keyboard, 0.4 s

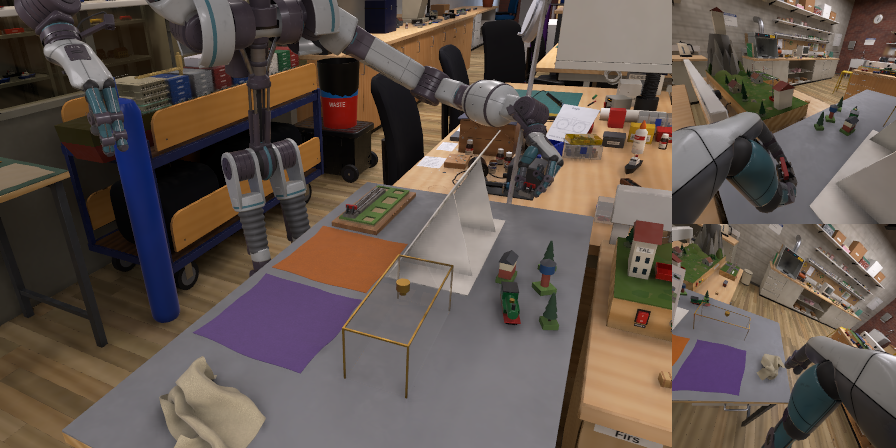R -432 252 926, 0 100 0, 59 0 -80, 119, tips 21 -14 152, 30 130 154, 6 130 155. L 526 560 1348, -45 82 -36, -62 1 79, 19, tips 21 -31 153, 23 -84 155, 9 -56 78. Base. Camera 1506, -1 44 90, 100 3 0

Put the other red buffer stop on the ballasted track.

L> a34 r9 w65 q1 x15 thumb 1 -1 -1
